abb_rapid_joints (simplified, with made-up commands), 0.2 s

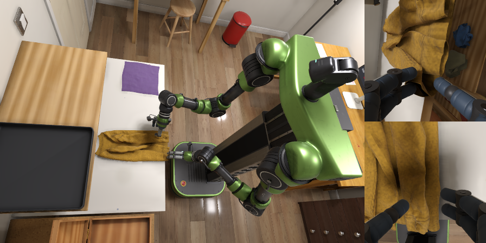R joints -7 1 116 45 -101 104, 474 -87 888, 15 8 -98, 9 -99 -7, 41, tips 0 -30 145, 12 28 147, -12 29 147. L joints -44 -29 123 -7 -74 42, 375 49 824, 85 -14 -50, -51 -8 -85, 22, tips 0 20 146, 12 -19 147, -12 -19 146. Torso joints 616. Base. Camera 629 365 2041, -24 -40 -89, -97 3 25
T_ROB_R: MoveAbsJ [-7.1,1.1,115.6,44.6,-100.8,104.1], v10, fine, tool0;
T_ROB_R: g_MoveTo 41.1;
T_ROB_R: Set_thumb [0.0,-29.9,145.2];
T_ROB_R: Set_index [11.5,28.1,146.8];
T_ROB_R: Set_middle [-11.5,28.6,147.0];
T_ROB_L: MoveAbsJ [-44.1,-29.1,122.9,-6.7,-73.7,41.9], v10, fine, tool0;
T_ROB_L: g_MoveTo 21.9;
T_ROB_L: Set_thumb [0.0,20.0,145.5];
T_ROB_L: Set_index [11.5,-19.2,146.9];
T_ROB_L: Set_middle [-11.5,-18.9,146.4];
Set_torso [615.8];
Set_base [0.0,0.0,0.0];

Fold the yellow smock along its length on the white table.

T_ROB_R: g_MoveTo 40.7;
T_ROB_R: Set_thumb [0.0,-29.4,145.1];
T_ROB_R: Set_index [11.5,27.8,146.8];
T_ROB_R: Set_middle [-11.5,28.2,147.0];
T_ROB_L: MoveAbsJ [-46.9,-31.9,127.1,-6.1,-75.1,46.1], v100, fine, tool0;
T_ROB_L: g_MoveTo 40.0;
T_ROB_L: Set_thumb [0.0,29.1,145.5];
T_ROB_L: Set_index [11.5,-27.8,146.9];
T_ROB_L: Set_middle [-11.5,-28.1,146.4];
Set_base [0.1,0.0,0.0];
